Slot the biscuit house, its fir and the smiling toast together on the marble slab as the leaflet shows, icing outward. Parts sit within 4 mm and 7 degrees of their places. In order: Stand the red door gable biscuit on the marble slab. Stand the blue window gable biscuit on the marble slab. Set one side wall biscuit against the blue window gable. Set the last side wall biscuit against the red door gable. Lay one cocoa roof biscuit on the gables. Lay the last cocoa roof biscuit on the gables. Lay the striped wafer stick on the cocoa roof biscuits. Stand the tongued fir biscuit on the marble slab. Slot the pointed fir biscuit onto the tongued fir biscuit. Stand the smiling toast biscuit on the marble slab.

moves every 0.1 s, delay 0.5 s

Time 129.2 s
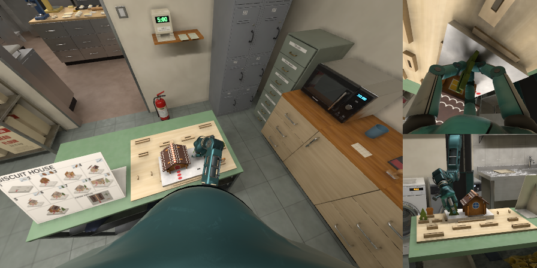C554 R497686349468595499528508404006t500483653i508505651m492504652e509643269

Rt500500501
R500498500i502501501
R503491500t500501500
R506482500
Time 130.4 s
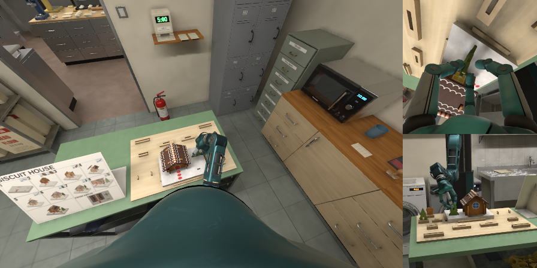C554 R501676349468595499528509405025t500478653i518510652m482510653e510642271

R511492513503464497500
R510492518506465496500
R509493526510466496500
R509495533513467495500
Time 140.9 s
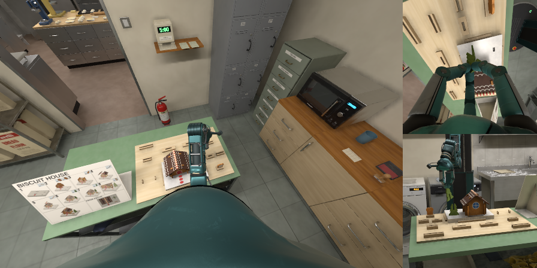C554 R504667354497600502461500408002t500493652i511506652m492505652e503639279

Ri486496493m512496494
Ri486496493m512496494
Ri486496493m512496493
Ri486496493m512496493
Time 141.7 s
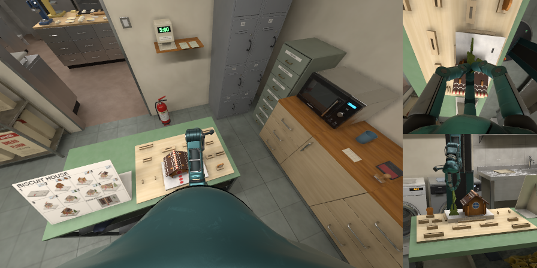C554 R497671351496600502487501401002t500493652i510506652m492505652e502641273

R500496508502511500500t500503498i486496492m513496493
R499494514503519500500i485496492m513496493
R498492519505528501500i486496492m513496493
R497492523506534501500i486496493m512497494
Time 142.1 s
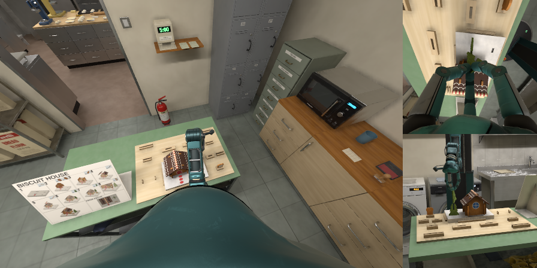C554 R497671351496600502487501401002t500493652i510506652m492505652e502641273

R497494525507537502500i486496493m512497494
R497496526507538502500i486496493m513497494
R497497526507538503500i486496493m513497494
R497498525506537504500i486496493m513497494
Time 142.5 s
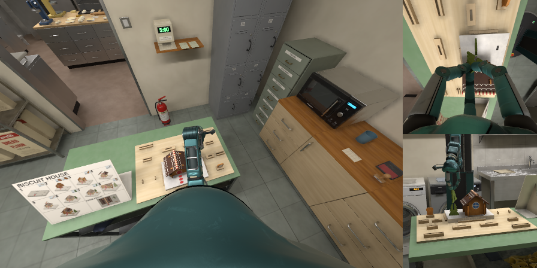C554 R497669356497600506467505406002t500493651i510506652m492505652e501640276

R498499524506537505500t500503499i486496492m513497493
R497499523507537506500i486496492m513497493
R497499523507537506500i486496492m513497493
R498499522507537508500i486496492m513497493
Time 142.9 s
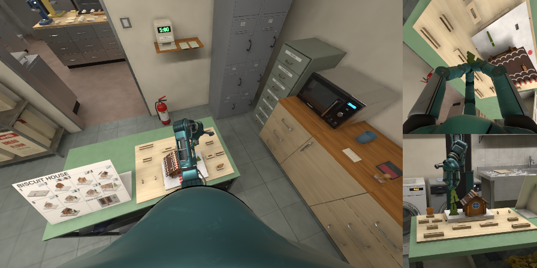C554 R496666367500599517423511437002t500493651i510506652m492505652e496636284

R498499521508537509500i486496492m513498493
R499499519509536510500i486496493m513498494
R499499518509535512500i486496493m513498494
R499499517509535514500i486496493m513498494
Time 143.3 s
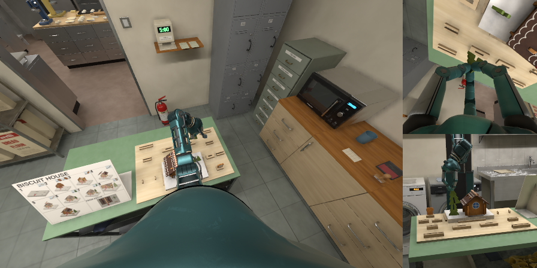C554 R495666377504597525401507488002t500493652i510506652m492505652e492628297

R499499515509534515500i486496493m513498493
R500499513509534517500i486496493m513498493
R499499511508533519500i486496493m513498493
R500499509506532520500t501502499i486496493m513498494
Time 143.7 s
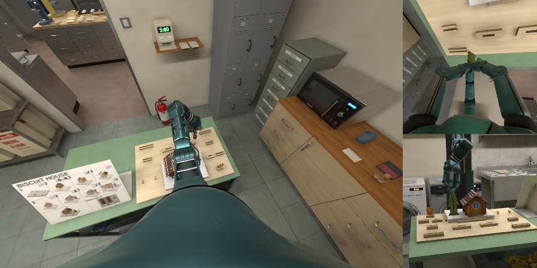C554 R495666386507594534409492541002t500493652i510506652m492505652e490617308

R500499506504532521500i486496493m513498494
R501499503502532522500i486495493m513498494
R501499500499531522500i485495492m513498493
R501499498496530522500i486495492m513498493
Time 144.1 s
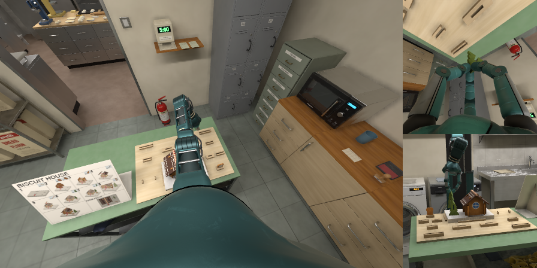C554 R494666392505590543445466576002t500493652i510506652m492505652e492608315

R501499496494530522500t501503499i486496493m513498494
R501500493493531522500t501503499i486495493m513498494
R501500489491531521500t501503499i486495493m513498494
R501499487490531520500t501503498i486495492m513498493
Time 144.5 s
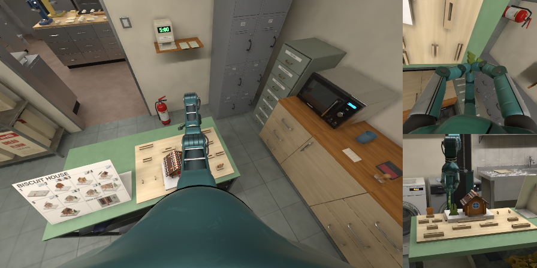C554 R494665395499589546498454589002t500493652i510506652m492505652e498607318

R502499485489531519500t501503498i486495492m513498493
R502500484489532518500t501503498i486495492m513498493
R502500482489533517500t501503499i486495492m513498494
R502500480490533515500t501503499i486495492m513498494
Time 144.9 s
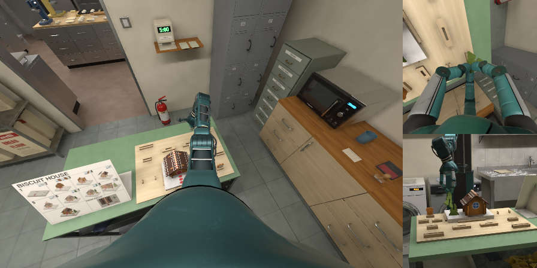C554 R494665392491591541551469581002t500493652i510506652m492505652e505607317

R501500478490534514500t501503499i486495492m513498494
R501500477491535513500t501503498i486495492m513498494
R501500475491536511500t501503498i486495492m513498494
R502500475492536510500t501503499i486496493m513498494
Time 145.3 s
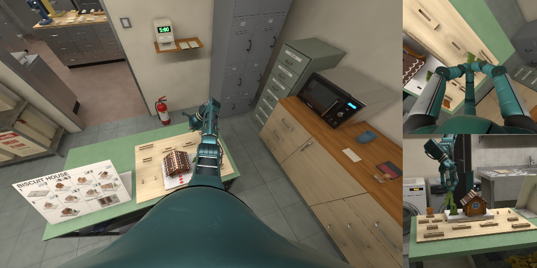C554 R495665386483593532587499550002t500493652i510506652m492505652e511614312

R502500475492537509500t501503499i486496492m513498494
R501501474492537507500t501503499i486495492m513498494
R500502473492537506500t501503499i486496493m513498494
R501503474493536504500t501503499i486496493m513498494
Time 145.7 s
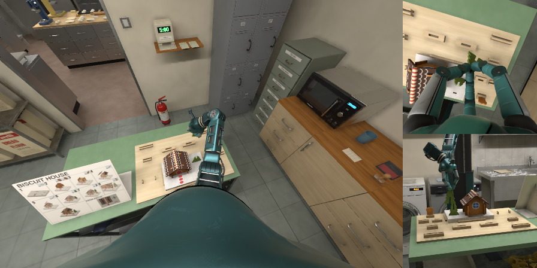C554 R495665376479593529598522500002t500493652i510506652m491505652e513627298

R501504476493534503500t501503498i486496492m513498494
R500506479494529502500t501503498i486496492m513498494
R500506484495523501500t501503498i486496492m513498494
R500505488496517500500t501503499i486496493m513498494
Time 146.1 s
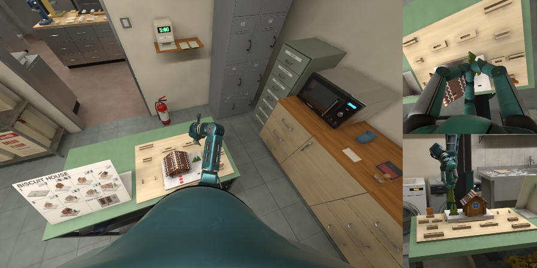C554 R496665365484595528580529447002t500493652i510506652m491505652e510638281

R500504491497513500500t501503499i486496493m513498494
R500503494498509500500t501503499i486496493m513498494
R500501497t501503498i486496492m513498494
R500500499499501499500t501503498i486496492m513498494
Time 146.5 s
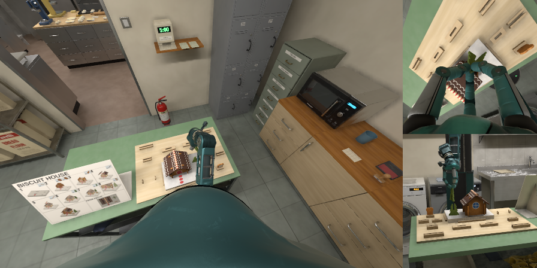C554 R496667355493597524542525413002t500493652i510506651m491505652e505644266

Rt501503498i486496492m513498494
Rt501503499i486496493m513498494
Rt501503499i486496493m513498494
Rt501503499i486496493m513498494
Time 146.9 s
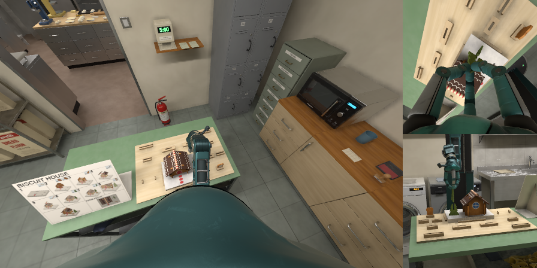C554 R497668352496597522530522407002t500493652i510506652m491505652e504644263

R501501500500500502500t501503498i486496492m513498494
R502503500501500506500t501503498i486496492m513498494
R503505500501500507500t501503498i486496492m513498494
R502505499t501503499i486496493m513498494
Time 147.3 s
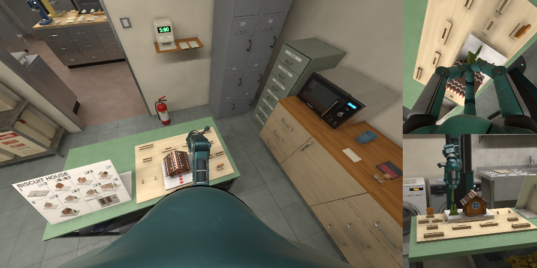C554 R497668352496598521530521407002t500493652i510506652m491505652e504644263

R501504500t501503499i486496493m513498494
R500503500t501503499i486496493m513498494
R499502500t501503498i486496492m513498494
Rt501503498i486496492m512498494
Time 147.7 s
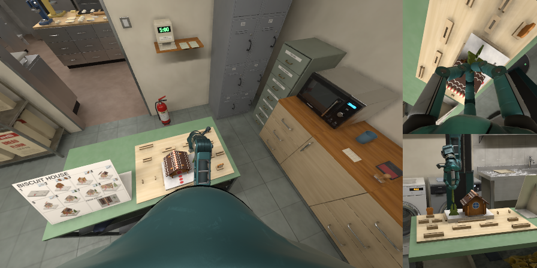C554 R497669352491597522529524407002t500493652i510506651m491505652e505644263

Rt501503498i486496492m512498494
Rt501503499i486496493m513498494
Rt501503499i486496493m513498494
Rt501503499i486496493m513498494
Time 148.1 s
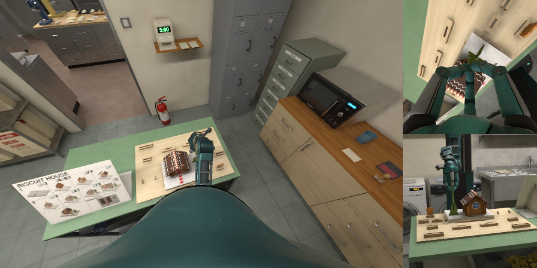C554 R497671352489597522528524407002t500493652i510506652m491505652e505644262

Rt501503498i486496492m512498494
Rt501503498i486496492m512498494
Rt501503498i486496492m512498494
Rt501503499i486496493m513498494
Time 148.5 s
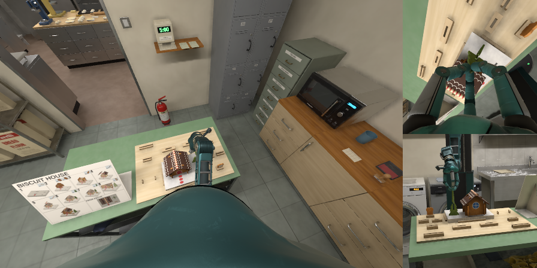C554 R497671352489597522528524407002t500493652i510506651m491505652e505644262

R500501500t501503499i486496493m513498494
R500503500t501503499i486496493m513498494
R500505500t501503499i486496493m512498494
R500506500t501503498i486496492m512498494
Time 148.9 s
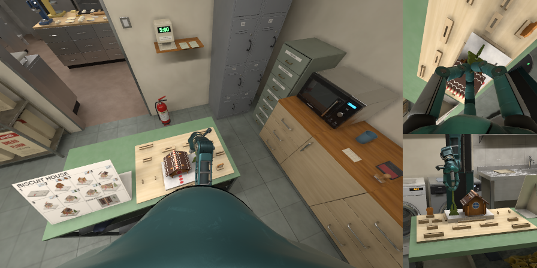C554 R497671352489597522528524407002t500493651i510506651m491505652e505644262

R500506500t501503498i486496492m512498494
R500506499t501503498i486496492m512498494
R500505500t501503499i486496493m512498494
R500505500t501503499i486496493m512498494
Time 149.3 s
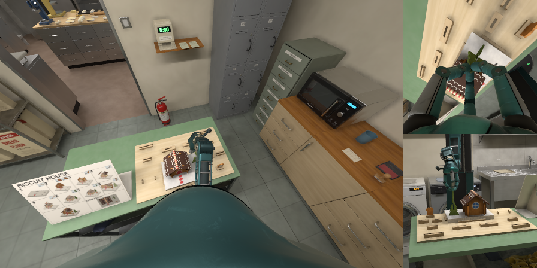C554 R497672352489597522528524407002t500493652i510506651m491505652e505644261

R500506500t501503499i486496493m512498494
R500506500t501503498i486496492m512498494
R500506500t501503498i486496492m512498494
R500506500t501503499i486496493m512498494
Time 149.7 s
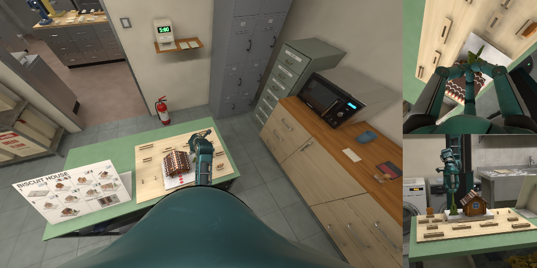C554 R497674352489597522528524407002t500493651i510506651m491505652e505645260

R500506499t501503499i486496493m512498494
R500505500t501503499i486496493m512498494
R500505500t501503498i486496492m512498494
R500506500t501503498i486496492m512498494
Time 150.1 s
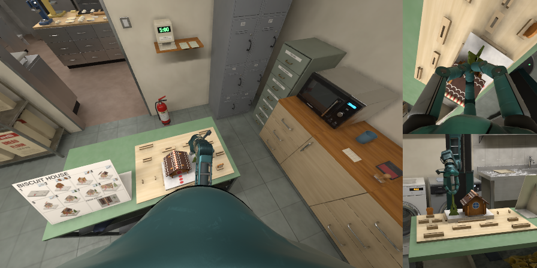C554 R497677352489597522528524407002t500493652i510506651m491505652e505645260

R500506500t501503498i486496492m512498494
R500506500t501503499i486496493m512498494
R500506500t501503499i486496493m512498494
R500505500t501503499i486496493m512498494
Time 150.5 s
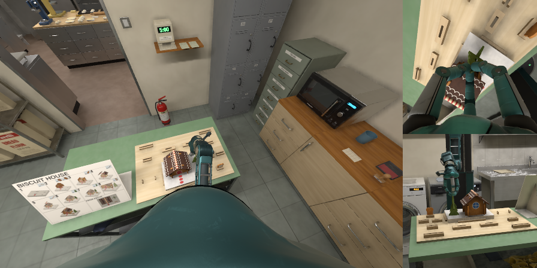C554 R497679352489597522528524407002t500493652i510506651m491505652e505645259

R500505500t501503498i486496492m512498494
R500506500t501503498i486496492m512498494
R500506500t501503498i486496492m512498494
R500506500t501503499i486496493m512498494
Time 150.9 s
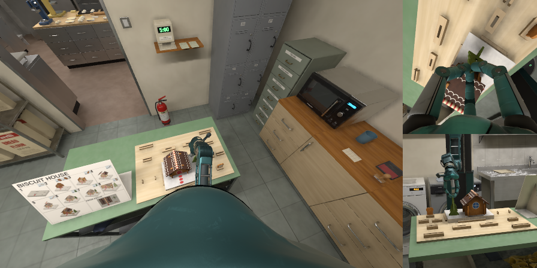C554 R497682352489597522528524407002t500493652i510506651m491505652e505645258

R500506500t501503499i486496493m512498494
R500506500t501503499i486496493m512498494
R500505500t501503498i486496492m512498494
R500505500t501503498i486496492m512498494
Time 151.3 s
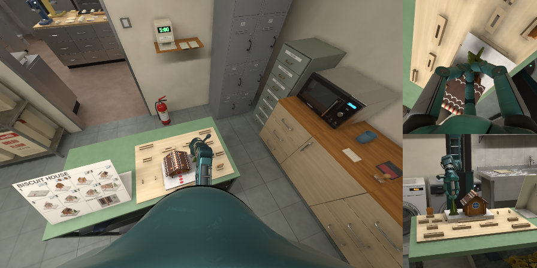C554 R497684352489597522528524407002t500493651i510506651m491505652e505645258

R500506500t501503499i486496493m512498494
R500506500t501503499i486496493m512498494
R500506500t501503499i486496493m512498494
R500504500t501503498i486496492m512498494
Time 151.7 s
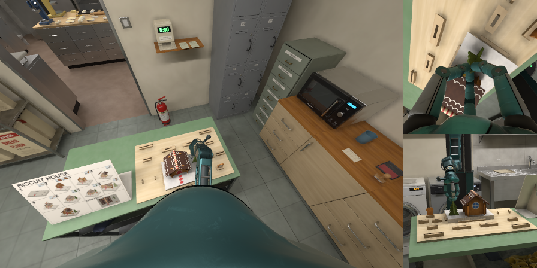C554 R497687352489597522528524407002t500493652i510506651m492505652e505645257

R500502499t501503498i486496492m512498494
Rt501503498i486496492m512498494
R500500500t501503499i486496493m512498494
Rt501503499i486496493m512498494
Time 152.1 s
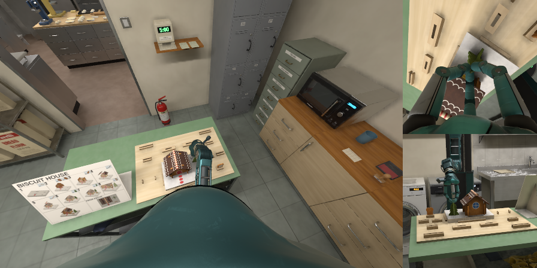C554 R497689352489597522528524407002t500493652i510506651m492505652e505645257

Rt501502499i492498496m507499497
Rt500500499i499500500m501500500
Rt500499500i501500500m499500500
Rt500498500i501501500m499501500
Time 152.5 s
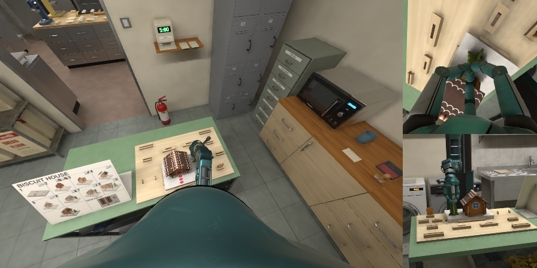C554 R497690352489597522528524407002t500493651i510506651m491505652e505645257

Rt500497500i501501499m498501499
Rt500497500i502501499m498501499
Rt500491501i506503500m494504500
hold
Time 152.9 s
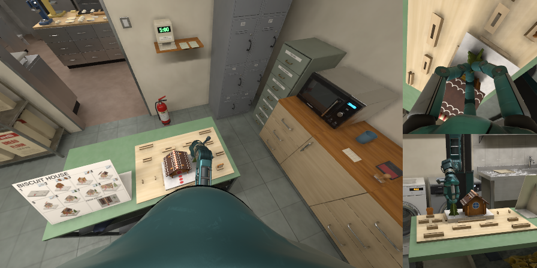C554 R497690352489597522528524407004t500492651i511506652m491505653e505645257

Ri503502501
Rt500497500i500500501
R501496499
R502487497
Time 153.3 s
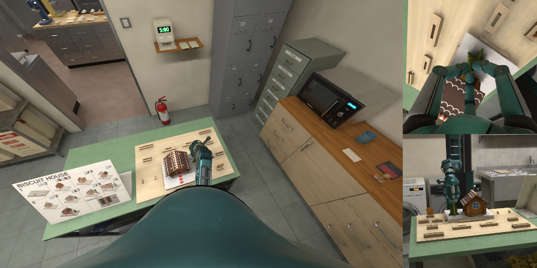C554 R497690352489597522528524407009t500489652i513507651m489507652e505645257

R508482494
R519486491498500499500
R533495489495500498500t500496500i504502500m496502500
R546506488493500496500
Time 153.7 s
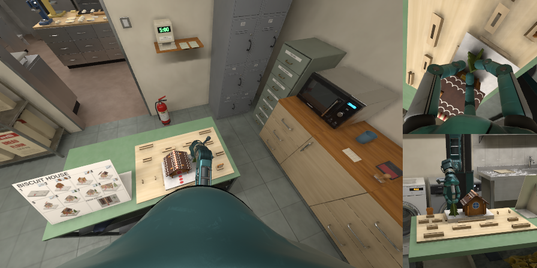C554 R497690352489597522528524407021t500481652i517510652m483510652e505645257

R553513487493500496500
R555515486492500496500
R552514486493500496500
R547513487493500496500
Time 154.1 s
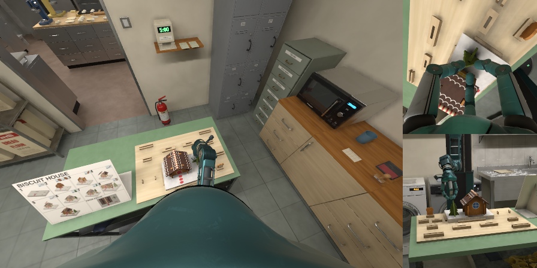C554 R503684349490597521528523407022t500481652i516510653m483510652e505645256

R534515490495500497500
R517517496
R504516499499500499500
R500508500
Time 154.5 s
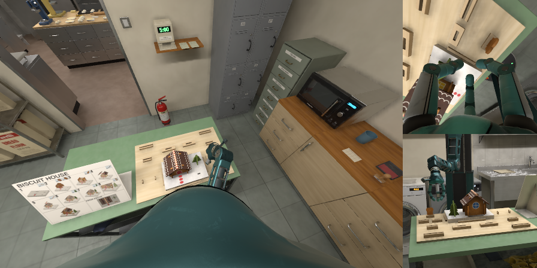C554 R525689342495599510529511405030t500477652i520512653m480512652e509645258

R499502500
hold
hold
hold
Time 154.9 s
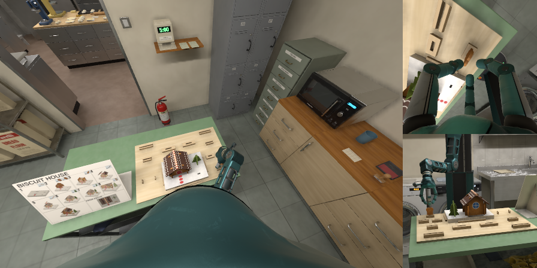C554 R537696339498600505530505405030t500477652i520512653m480512652e512644261

R500511501
R499521501
R499523501
R500518501
R500510501
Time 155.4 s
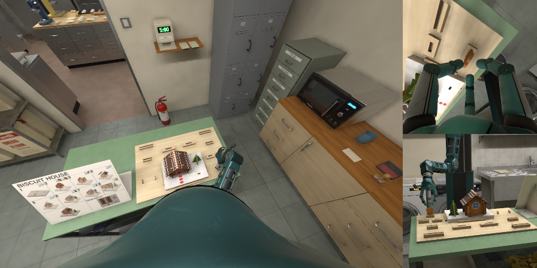C554 R537697339499600504530504405030t500477652i520512653m480512652e512644261

hold
R500500500
Rt500502500i497498500m502499500
Rt500505500i495497500m504498500
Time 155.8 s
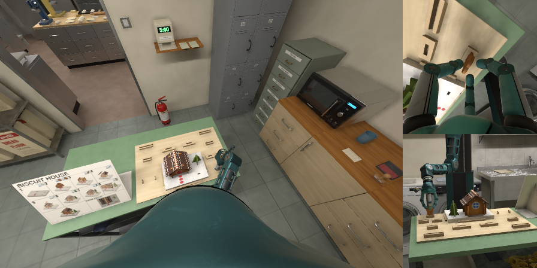C554 R537704339498600504529504405030t500477652i520512653m480512652e512644261

hold
Rt500505500i495497500m504498500
Rt500505500i495497500m504498500
Rt500505500i495497500m504498500
Rt500505500i495497500m504497500
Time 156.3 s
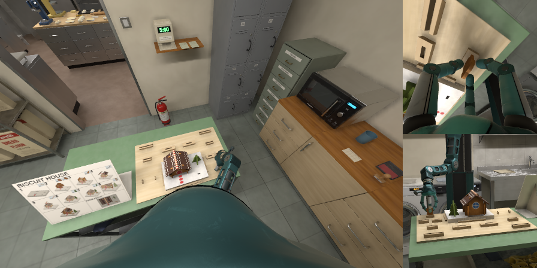C554 R537707339499600504530504405029t500477652i520511653m480512652e512644262

Rt500501500i495497500m505497500
Rt500499500i499500500m505497500
Ri500500499m505497499
Rm506497499
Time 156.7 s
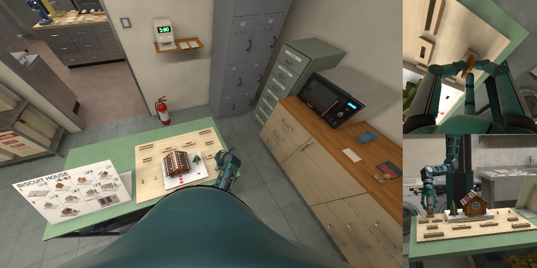C554 R537707339499600504529504405017t500484652i514508653m484509653e512644262

Rm506497499
Rt500504499i497498499m502499499
Rt500507496i493496496m505497496
Rt500510495i489494494m508495494
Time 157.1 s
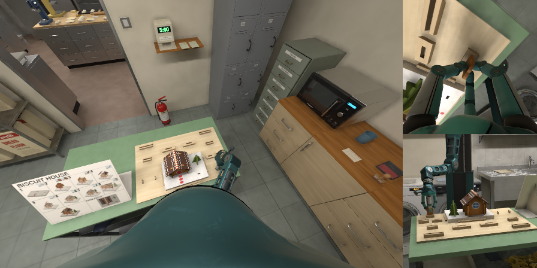C554 R537707339499600504529505405010t500485653i510506654m489507653e512644262

Rt500511495i490494494m510494493
Ri492495496
Rt500510496i493496496m508494495
Rm508494495
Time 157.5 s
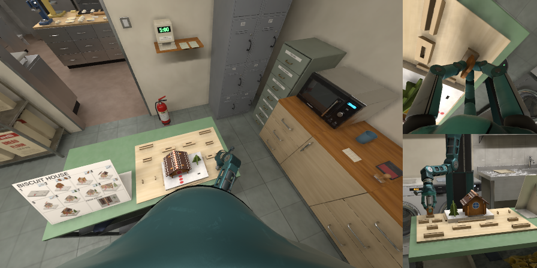C554 R537707339499600504530504405007t500484653i510506652m492505653e512644262

hold
Ri493495496m508494495
R500499500i493495496m507494495
R500493500t500510495i494495496m507494495
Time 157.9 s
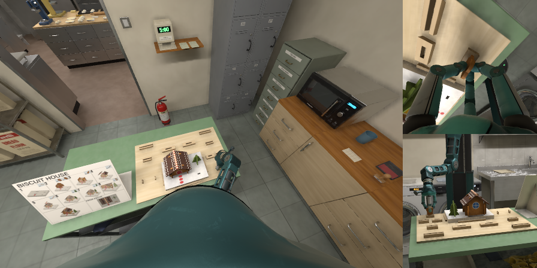C554 R537707339499600504530504405004t500485653i507504651m493504651e512644262

R500487500i494495496m507493495
R500485499i494495496m507493495
R500487499i494495496m507493495
R500492500i494495496m507493495
Ri494494496m506493495
Ri494494496m506493495
Ri494494496m506492495
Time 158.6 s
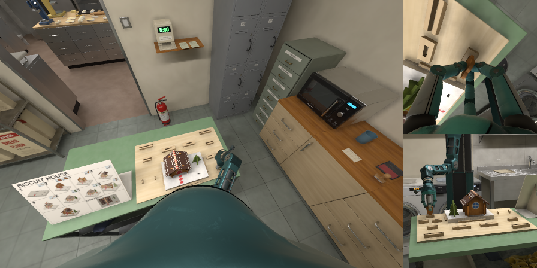C554 R537704339499600504530505405004t500485653i507504651m493504651e512644261

R498498499i494494496m506492495
R491491497i495494496m506492495
R482483494501500500500i495494496m506492495
R468480489i495494497m506492496
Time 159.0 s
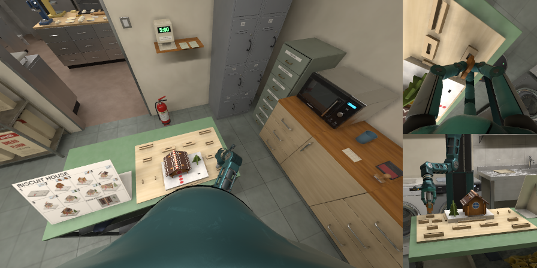C554 R537700339499600504529505405004t500485653i507504651m493504651e512644261

R456480485501500500500i495494497m506492496
R448485482501499500500i495494497m506492496
R446492481501499501500i495494496m506492495
R451503482501499501500t500511495i495494496m505492495
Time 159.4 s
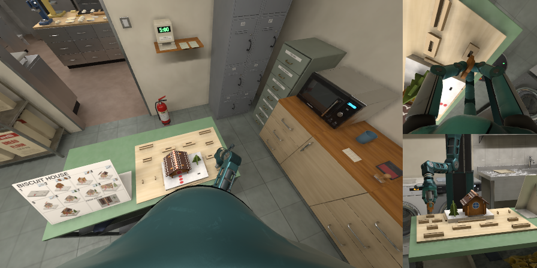C554 R533697338499600505530505405004t500485653i507504651m493504651e510645259

R460513485501499501500i495494496m505492495
R477519491i496494497m505492496
R492520497i496494497m505491496
R499513500i496494497m505491496
